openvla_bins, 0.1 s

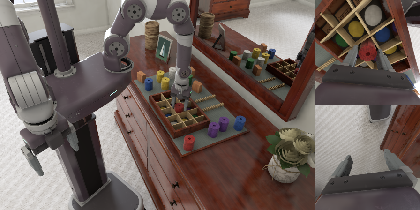R -266 138 622, -2 76 65, 65 -49 58, 94. L 115 7 1224, -2 76 65, -94 -24 25, 55. Base. Camera 877, 2 -76 -65

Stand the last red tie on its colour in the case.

128 128 128 128 128 128 255 129 126 115 129 127 126 150 128 128 128
